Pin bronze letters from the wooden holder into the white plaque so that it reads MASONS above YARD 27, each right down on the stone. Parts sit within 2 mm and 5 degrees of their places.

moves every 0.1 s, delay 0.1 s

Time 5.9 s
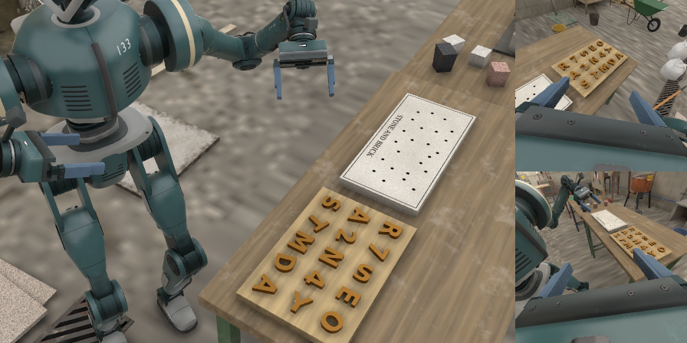C544 R424679445578538549557488419110e342721430 L530700518504555417400508500110e494724603

hold
B502499505
B508496518
B516493535
B523490550
B527488561
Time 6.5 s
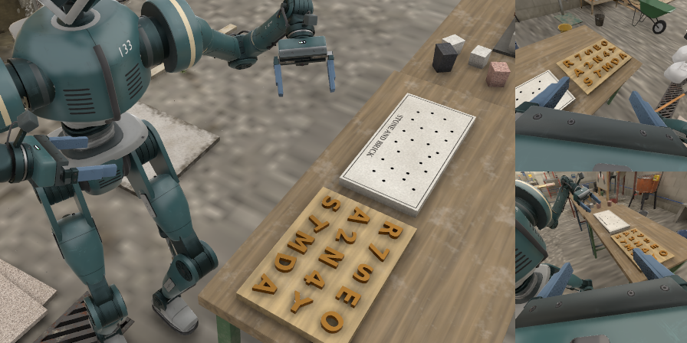C544 R431679442575538554562487423110e348721424 L532700523510555417401508493110e491724605

B530487567
B530487566
B527488560
B522491549
B515494534
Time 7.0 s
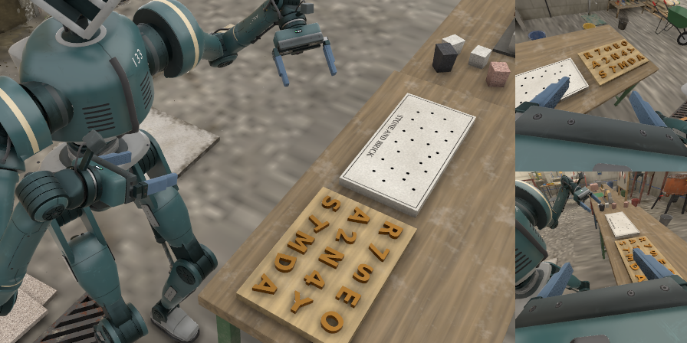C544 R455679435560538570579488439110e379721398 L535700537529555422405508470110e475724608

B507497518
hold
hold
hold
hold
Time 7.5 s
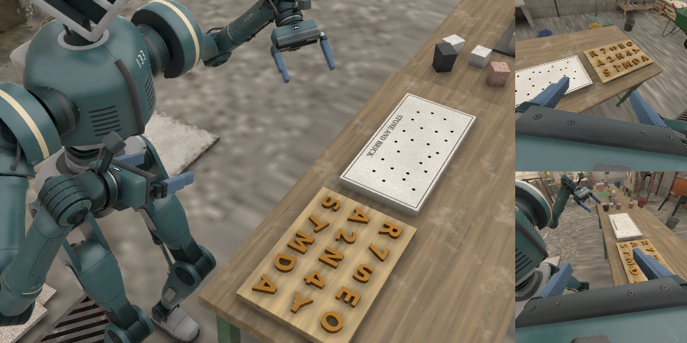C544 R460679435557538573581487443110e388721393 L534700541533555423406508466110e471724608

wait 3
L500499499499500500500
L500496497497501501500
L500493494495503502500
L500489491492504503500
L501485488489505504500
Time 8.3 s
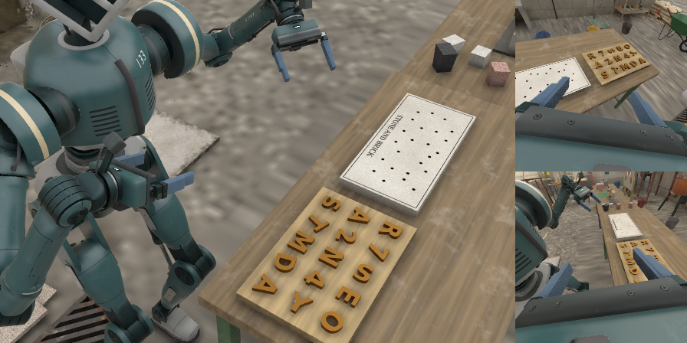C544 R460679435557538573581488443110e388721393 L535699540531553421406506467110e472724608

L501480486486506505500
L501476486484507507500
L502470485482508508500
L504465485479508510500
L507462485477508512500
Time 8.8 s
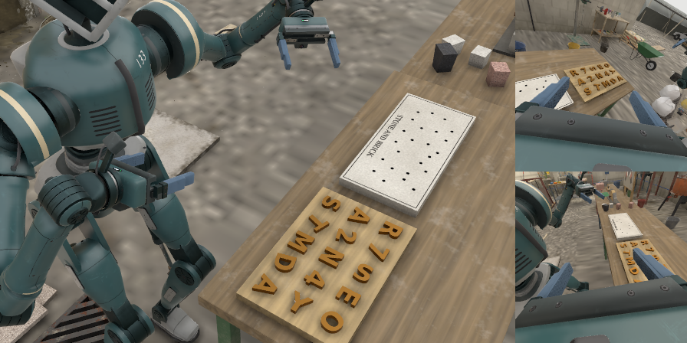C544 R460679435557538573581488443110e388721393 L535687532516532406403488480110e479723605

L511465486477508514500
L517472486479507516500e521502485
L523483483483505516500e521505481
L526496477489502516500e520507478
L526509469494501516500e518508476
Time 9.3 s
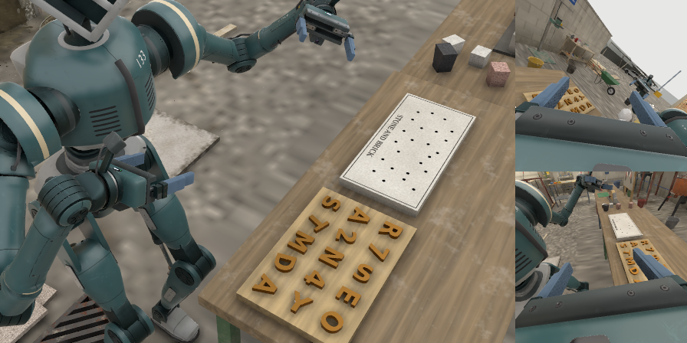C544 R460679435557538573581488443110e388721393 L543671524500496400409458502110e491723598

L525519462498500514500e516509474
L522526454502500513500e517509472
L518529447505501512500e517508470
L513530442506501510500e518505468
L508529438507502508500e517503467
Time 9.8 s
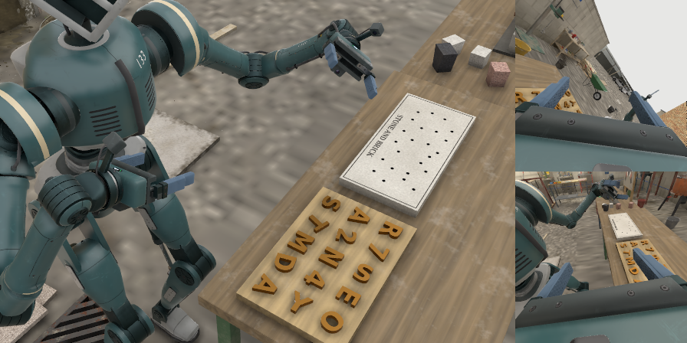C544 R460679435557538573581488443110e388721393 L555681502499493400424436505110e500727584

L502527434509502507500e518500465
L497525431511502505500
L492523432511503503500
L488522433511503500500
L484520434512502498500
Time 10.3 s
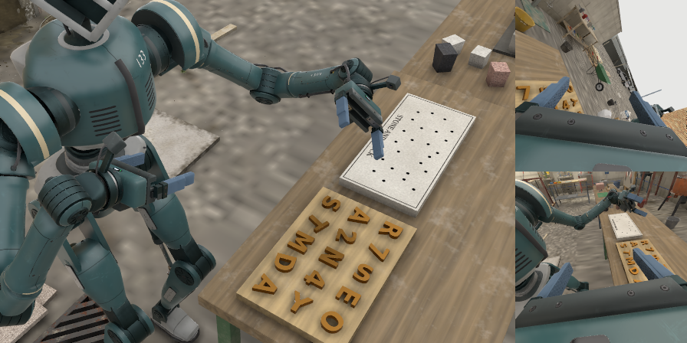C544 R460679435557538573581488443110e388721393 L556694471495507400432427498110e510726565

L482518438513502495500e516484466
L480516442513502493500e516480468
L480515447512501491500e514479469
L480514450512501489500e512478469
L482512456511501487500e510477471
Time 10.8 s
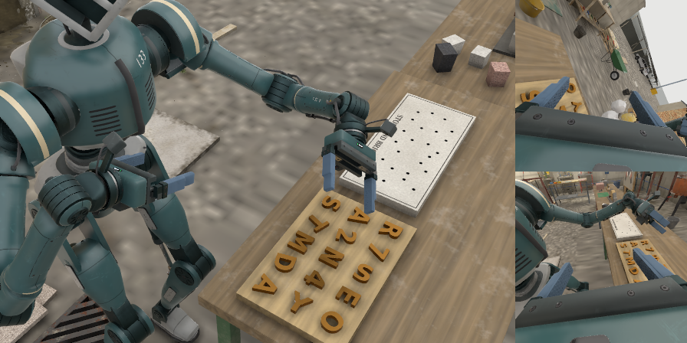C544 R460679435557538573581488443110e388721393 L546704435492531405426435485110e518718546

L484511461510501486500e509476473
L487510466509500486500e507476475
L491507471508499485500e506475477
L493505475508499485500e504476479
L495504479507500485500e503477481
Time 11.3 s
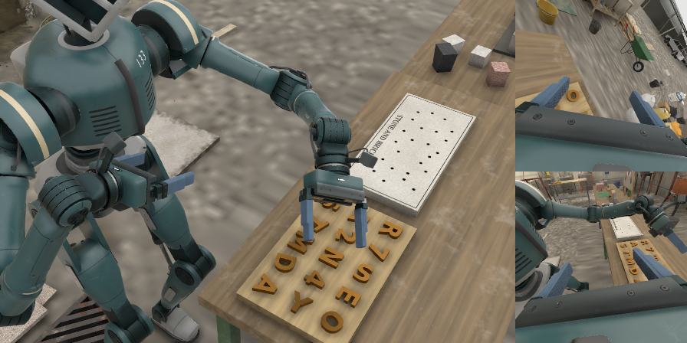C544 R460679435557538573581488443110e388721393 L538710414501548413412458476110e522705532

L498503482505500485500e502479484
L500501485504499486500e501480486
L501500488504499488500e500483488
L502499490504499489500e500483491
L502499492503500490500e500485492
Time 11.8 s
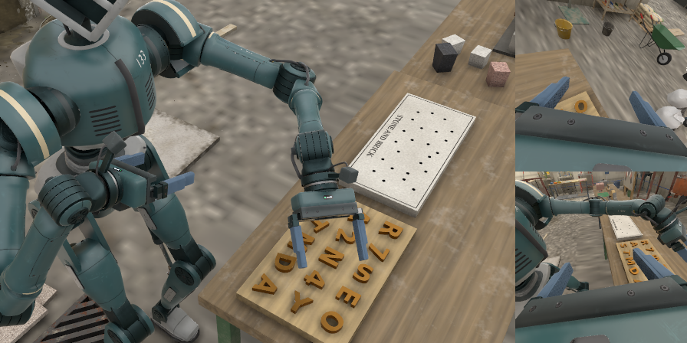C544 R460679435557538573581488443110e388721393 L537711405514555417405483473110e523694523

L502498494502500492500e500487494
L503499496501500494500e500491495
L502499497501500496500
L501499498501500498500
L500500499500500499500
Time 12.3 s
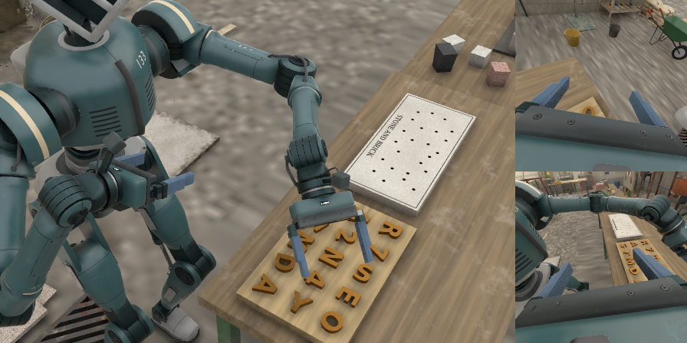C544 R460679435557538573581488443110e388721393 L538710402523555420404499472110e523688520

hold
hold
hold
R496491501 L500508500500500500460
R491481501 L500516500500499500460
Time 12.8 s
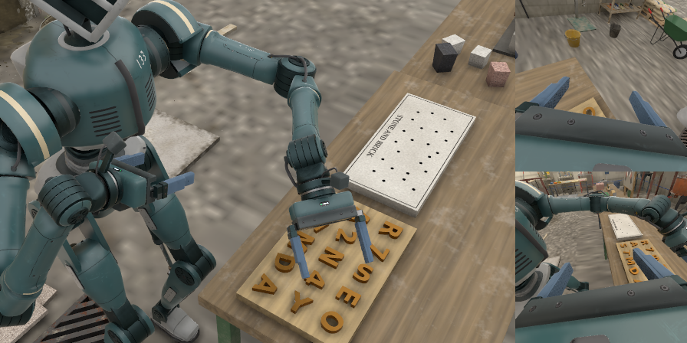C544 R460679435557538573581488443110e388721393 L538710401523555420404500472110e523688520

R487471502 L500519500500499500460
R483463502 L499515500500500500460
R480457502 L499509500500500500466
R479454502
R480453503
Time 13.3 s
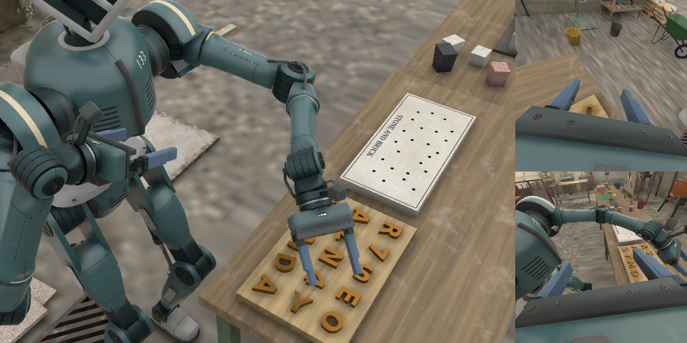C544 R453663436557538573581487443110e391710387 L538718401524555420404500471070e522692520

R480455503
R481457503
R483462502
R487471502
R491481501
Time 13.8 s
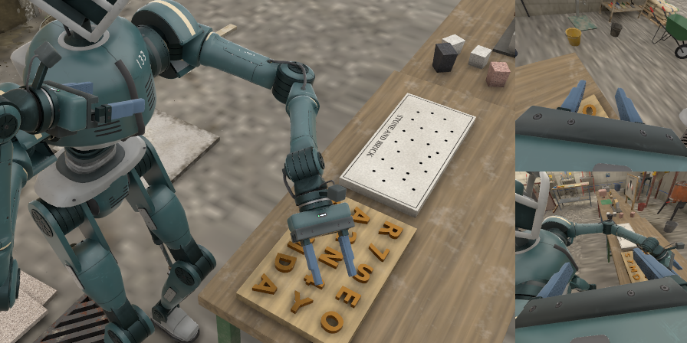C544 R443639437557538573581487443110e394689381 L538718401524555420404500471054e522692520

R495490500
hold
hold
hold
R500502501e504503501 L500502501
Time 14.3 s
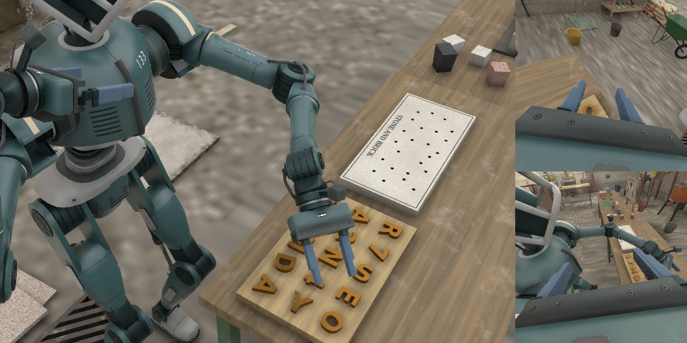C544 R440634438557538573581488443110e394685381 L538718401524555420404500471054e522692520

R500507500e505507501 L500507500e500505501
R501514500e502514500 L501514500e500513500
R501521500e500520500 L500521500e500520500
R500525500e499525500 L500526500e500524500
R500526500e499526500 L500527500e500524500
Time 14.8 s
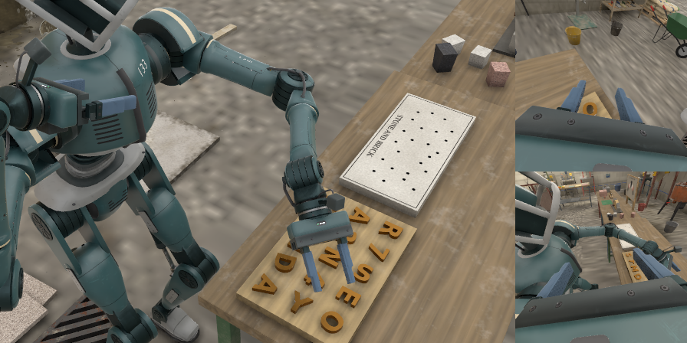C544 R440640438557538573581488443110e395691381 L538723401524555420404500471054e522697520

R500525500e499525500 L500525500e500524500
R500523500e500523500 L500523500e500523500
R500523500e500523500 L500523500e500523500
R500522500e500522500 L500522500e500523500
R500523500e500522500 L500522500e500523500
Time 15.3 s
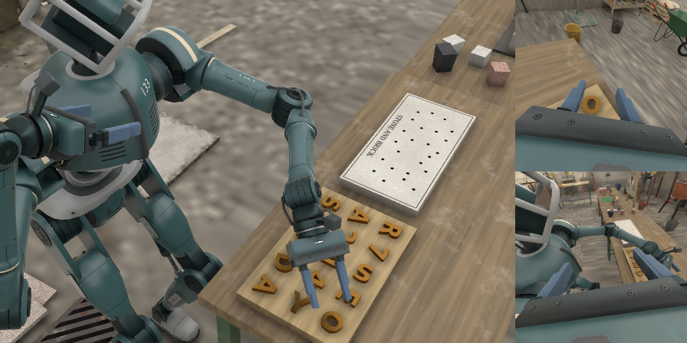C544 R440654438557538573581487443110e395704381 L538738401524555420404500471054e522710520

R500522500e500522500 L500522500e500522500
R500520500e501520500 L500520500e500521500
R500514500e503514500 L500514500e501517500
L499507500
R500501500
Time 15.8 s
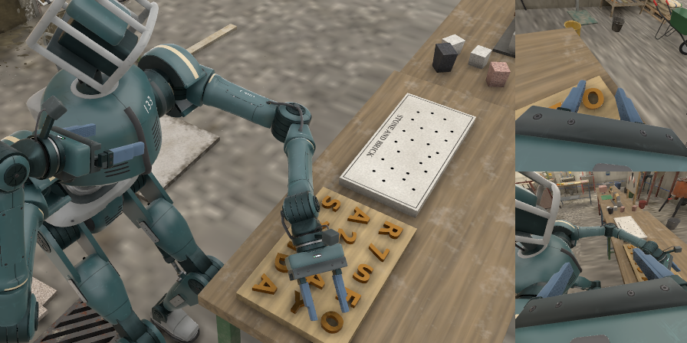C544 R440664438557538573581488443110e395715381 L538748401524555420404500471054e522721520

L500499500
hold
hold
L503506501500501500500
L506511502500502500500
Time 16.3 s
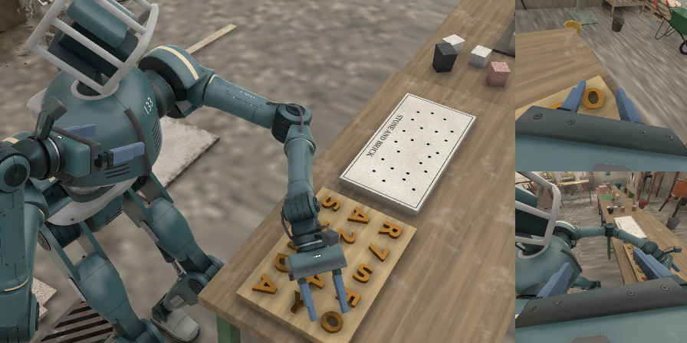C544 R440664438557538573581488443110e396715381 L538748401524555420404500471054e522721520

L507515502500502500500
L505514501
L502512501
L501509500
L500505500
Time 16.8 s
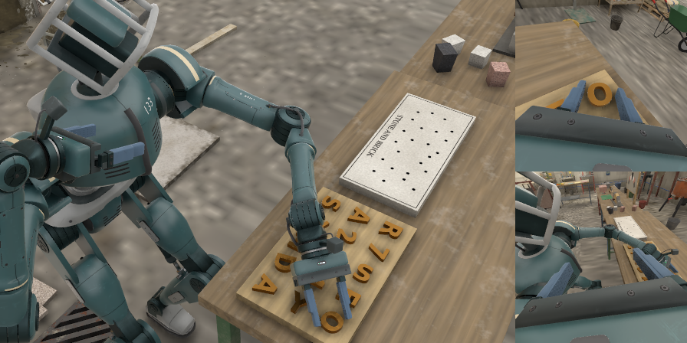C544 R440664438557538573581488443110e396715381 L540755402522555419404500474054e522724521

hold
hold
hold
L500501500500500500460
L500500500500500500460
L500500500500500500460
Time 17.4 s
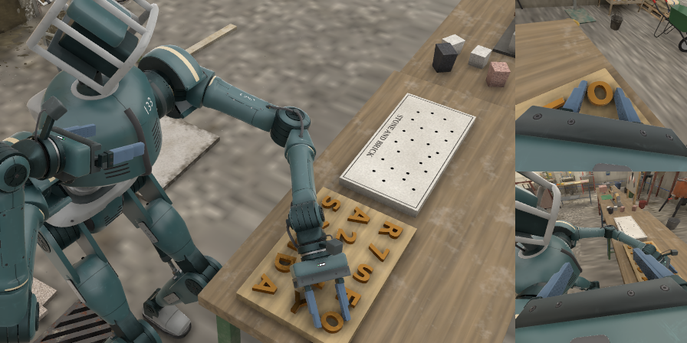C544 R440664438557538573581488443110e396715381 L540756402522555419404500473050e522725521

L501500500500500500490
L500496500500500500490
L500487500500500500490
L501478502
L503474506
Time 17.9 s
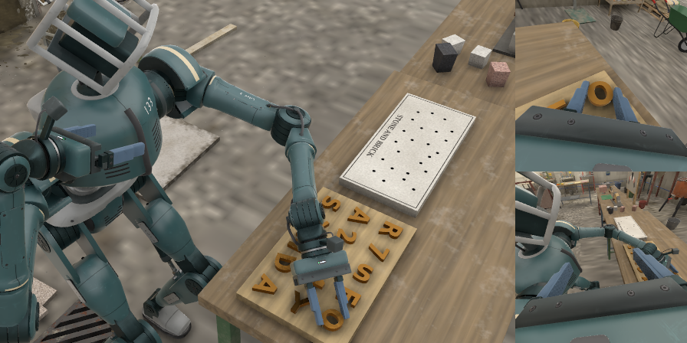C544 R440664438557538573581488443110e396715381 L540752402522555420404500473043e522724521

L510479516500499500500
L519489530500498500500
L526496542500496500500
L528500546500496501500
L528500546500496501500e506498543
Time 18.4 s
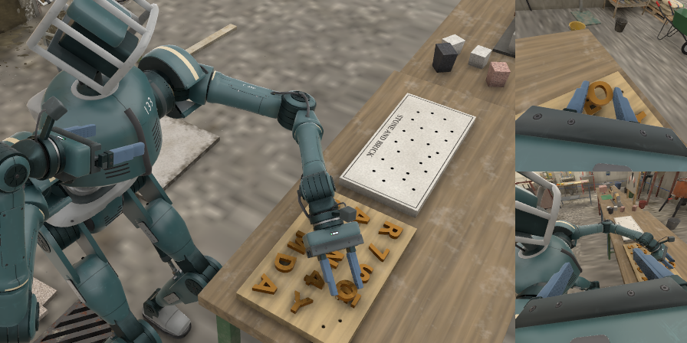C544 R440664438557538573581488443110e396715381 L549745416526555421405500469043e526721532

L528500546500496500500e504496541
L528501546500496500500e502496539
L529501546500496500500
L529500546500496500500
L528500546500497500500
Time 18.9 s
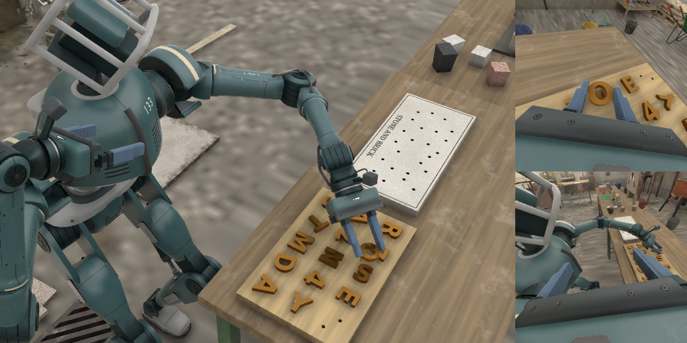C544 R440664438557538573581488443110e396715381 L565745441531555422407500463043e528719554

L528500546500496500500
L529500546500496501500
L528500545500496501500
L529501546500496500500
L529500546500496500500
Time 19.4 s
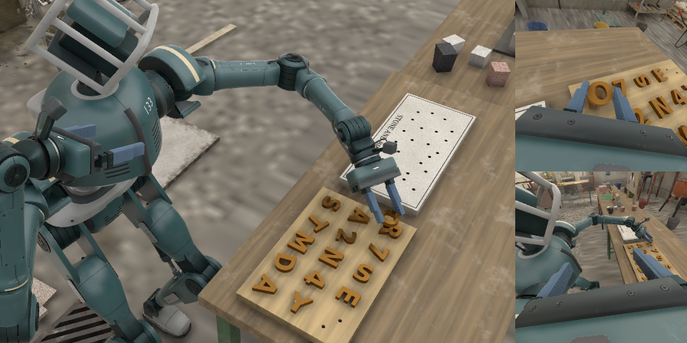C544 R440664438557538573581488443110e396715381 L580745466536555425410500456043e525719571

L529500547500496500500
L529500546500496500500
L529500545500496500500
L529500546501496500500
L528500546501496500500
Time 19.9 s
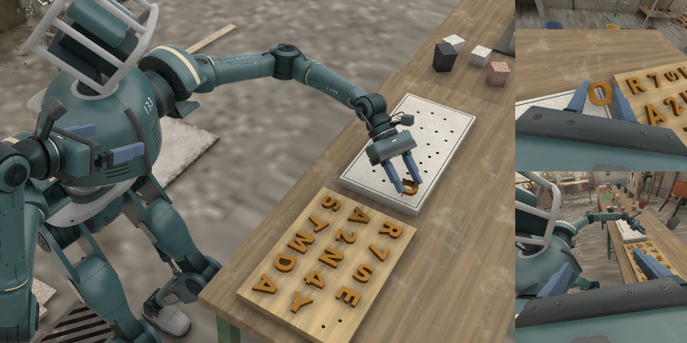C544 R440664438557538573581488443110e396715381 L596745491542555428413500450043e521718583

L529500547500495500500
L528500546500496500500e497495507
L528500545500496500500e498496504
L527499543500496499500
L521503534500497500500
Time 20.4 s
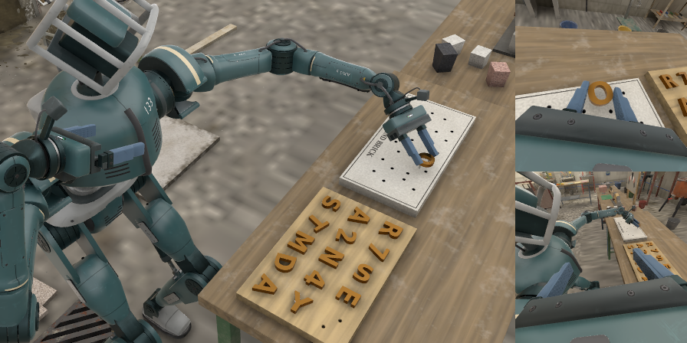C544 R440664438557538573581488443110e396715381 L609745513546555431417500444043e518717587

L514507521500498500500
L507507510
L502504504
L500501501
hold
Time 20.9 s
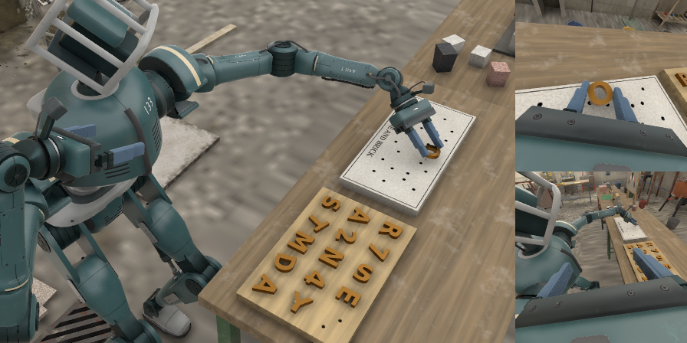C544 R440664438557538573581488443110e396715381 L616747524549555432419500442043e519718586

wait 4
L499501500
L498502501
L497503502
L497503503500501500500
L497504502
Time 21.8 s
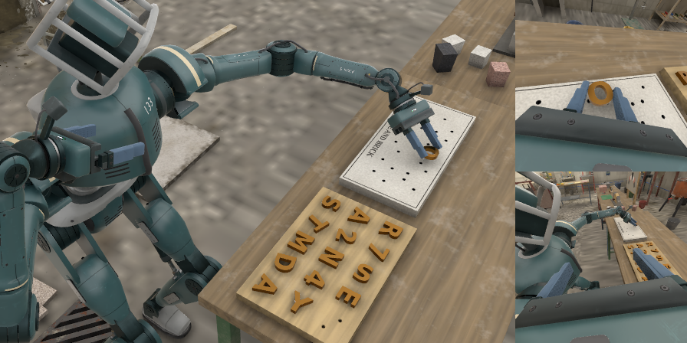C544 R440664438557538573581488443110e396715381 L615748524548555432419500442043e518718587

L498504502
L498505501
L499505501
L500505500
L500504500
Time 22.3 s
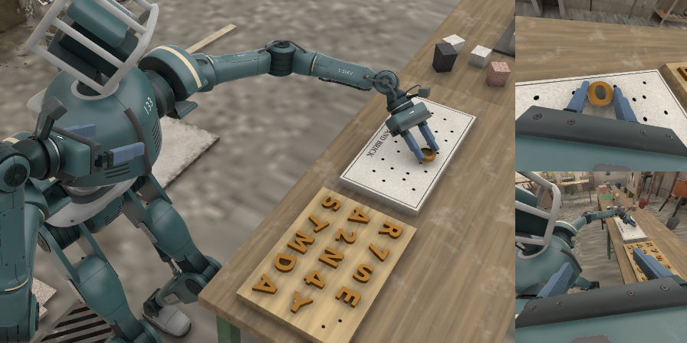C544 R440664438557538573581488443110e396715381 L614751525548555432418500443043e517719588

L500505499
L500507499
L500506500
L500505500
L500503500
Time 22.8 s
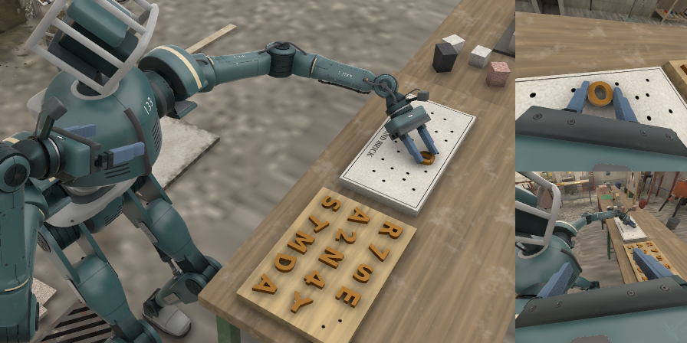C544 R440664438557538573581488443110e396715381 L614754525548555432418500443043e517720588

hold
hold
L500502499500501500510
hold
hold
hold
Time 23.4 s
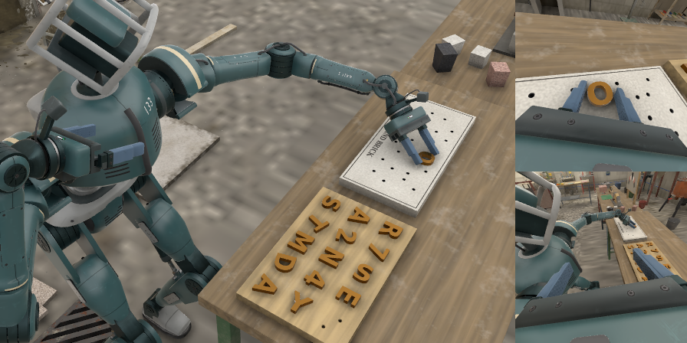C544 R440664438557538573581487443110e396715381 L614754525548554431418500443053e517720588

R500500500 L501497501
L501488501
L496481495500499500500
L488479486500498500500
L479485476500497500500
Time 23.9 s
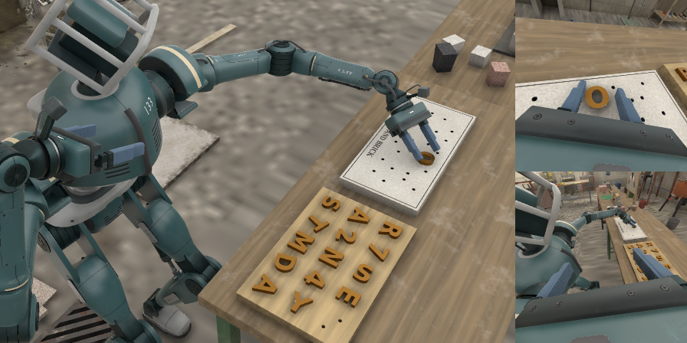C544 R440664438557538573581488443110e396715381 L613749523548555432418500442053e517719589

L472493467500496500500
L468499462500495500500
L466500460500495501500
L466500460500495501500
L467499460499495500500
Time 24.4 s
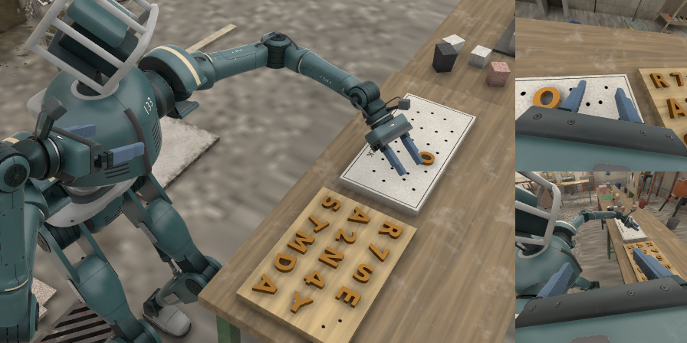C544 R440664438557538573581488443110e396715381 L597746505553556436423501436053e515715593

L467500460499495500500
L467500460500495501500
L467500461500495501500
L467500460500495500500e513506475
L468500461500495500500
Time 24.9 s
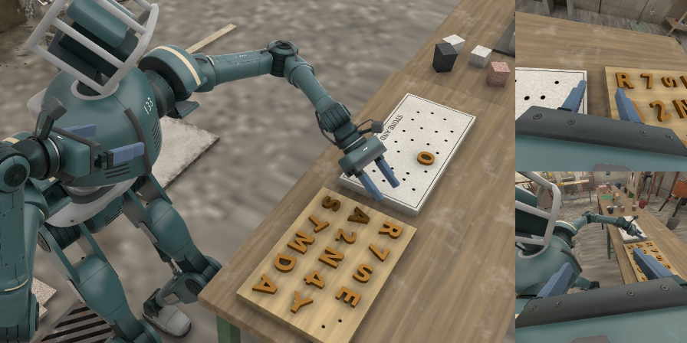C544 R440664438557538573581488443110e396715381 L579746484559556441429500429053e519718586

L467499460500495500500
L467500461500495500500
L468499461500495500500
L467499461500495500500e510507455
L467499461500495500500e508505453
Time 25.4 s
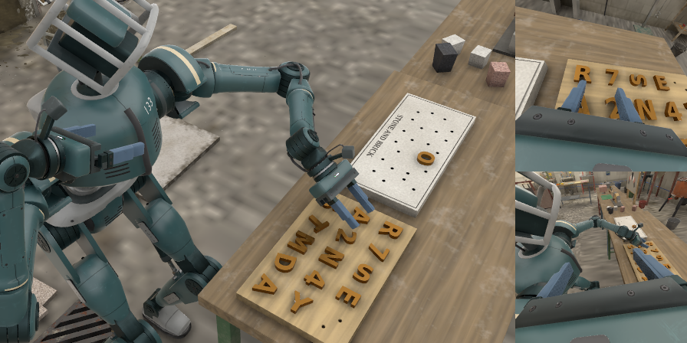C544 R440664438557538573581488443110e396715381 L561746462564556447436500423053e525723568

L468500462500495500500
L471502464500495500500
L477505472
L486511483500498500500
L494512493
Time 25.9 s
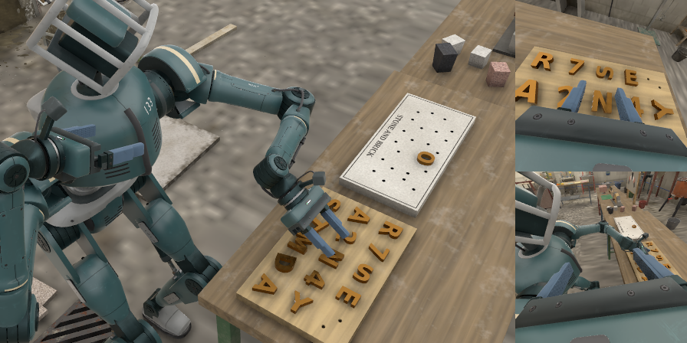C544 R440664438557538573581488443110e396715381 L546747445568556452442500418053e527726544

L498507498
hold
hold
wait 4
L500506500500499500496
L499511500500497499500
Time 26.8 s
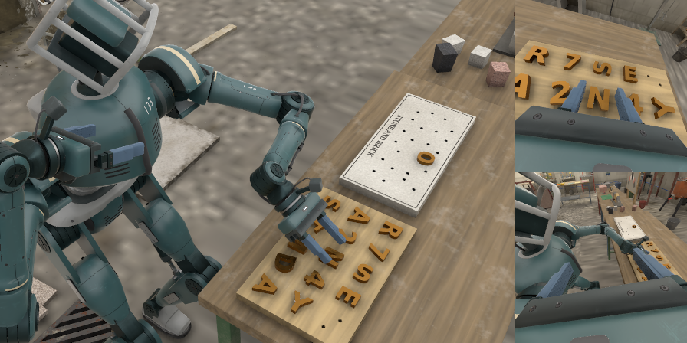C544 R440664438557538573581488443110e396715381 L545750444568556453443500418053e526728541

L499514500
L500512500
L500507500
hold
hold
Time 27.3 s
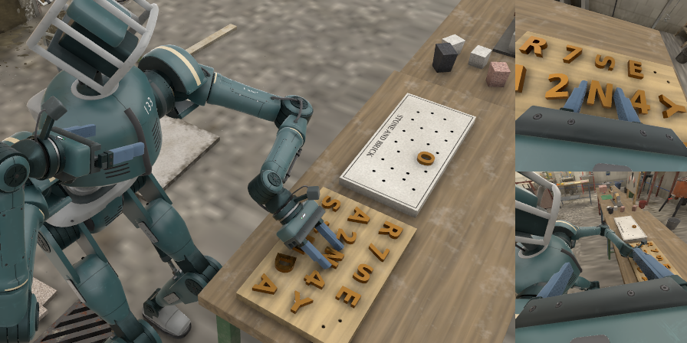C544 R440664438557538573581488443110e396715381 L545756444570556455445501416049e525731541

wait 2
L500501500500500500460
L500501500500500500460
L500501500500500500460
L501500501500500501461
hold
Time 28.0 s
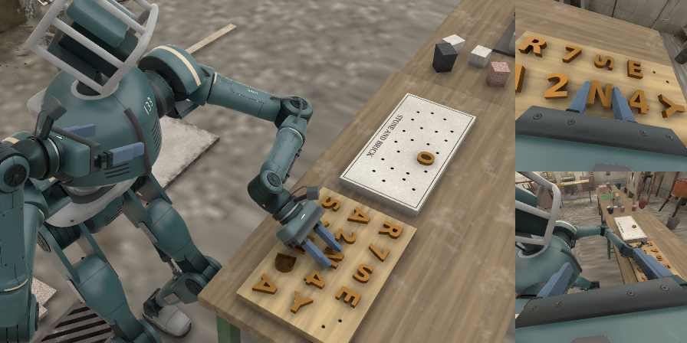C544 R440664438557538573581487443110e396715381 L545756444570556454445500416038e525731541

hold
L500496500
L500488500
L501478501e503487497
L503473503500500499500
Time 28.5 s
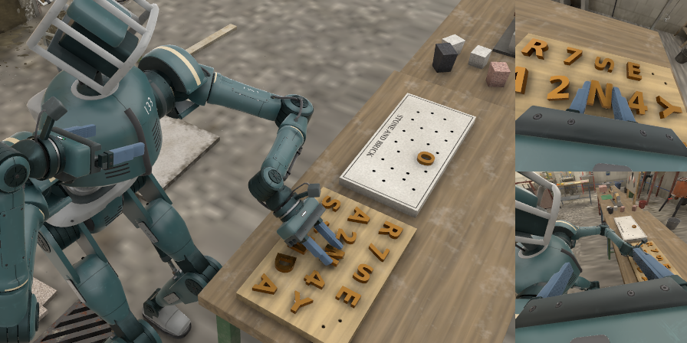C544 R440664438557538573581488443110e396715381 L545753444569556455445500416038e525730541

L510477512
L521485524
L530493534
L534498539
L535499540500500500500
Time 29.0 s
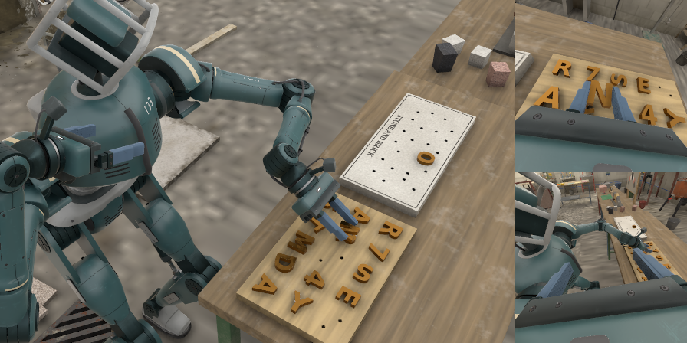C544 R440664438557538573581488443110e396715381 L554744453570556455445500416038e527725551

L535500540
L535500539e493489538
L535500540
L535500541
L534500540500500501500
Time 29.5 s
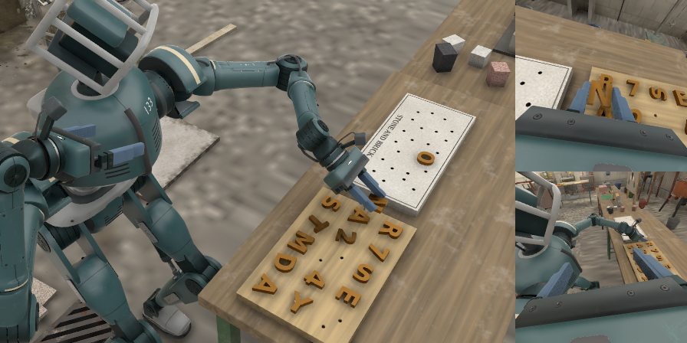C544 R440664438557538573581488443110e396715381 L573744474570555455445501416038e524721573

L535500540
L536500540
L535500540
L535500541
L534500539
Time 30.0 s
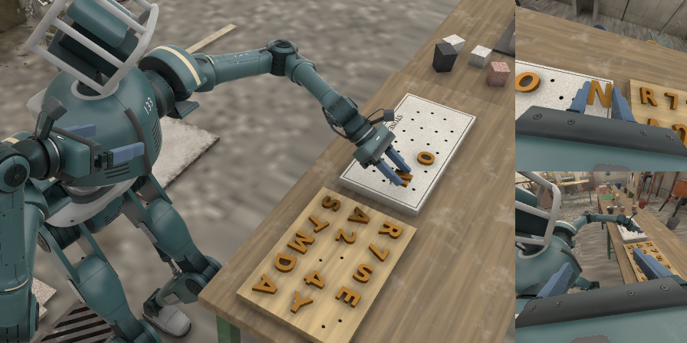C544 R440664438557538573581488443110e396715381 L593744498569556454445500417038e519717587

L533500536
L526503529
L515509518
L507511508e499497502
Le500498500
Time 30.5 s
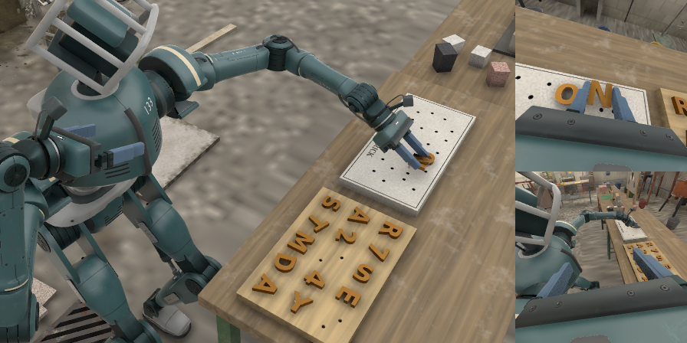C544 R440664438557538573581487443110e396715381 L606746513569556454445500417038e516716591

hold
hold
hold
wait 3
L500501500
L500503500
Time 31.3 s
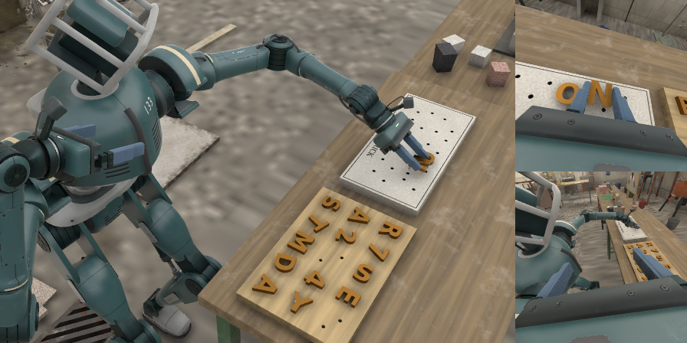C544 R440664438557538573581488443110e395715381 L607747513569556454445500417038e516716591

L500505500
L500506500
L500506501
L500506501
L500505500
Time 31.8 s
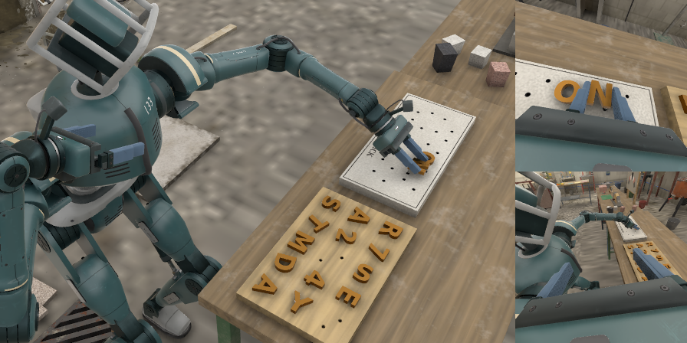C544 R440664438557538573581488443110e395715381 L607750513569556454445500417038e516716591

L500505500
L500505500
L500506500
L500505499
L500505500
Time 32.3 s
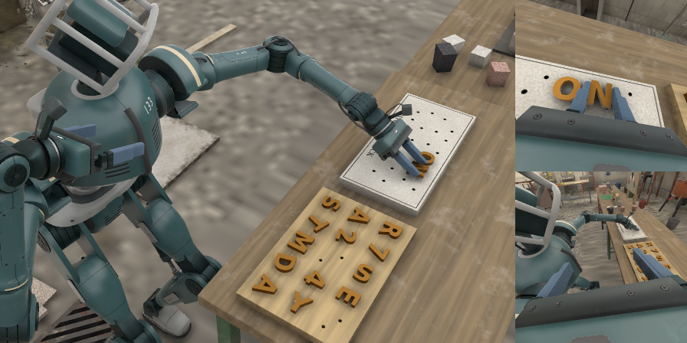C544 R440664438557538573581488443110e395715381 L607753513569556454445500417038e516717591

L500505500
hold
hold
hold
L500501500500501501510
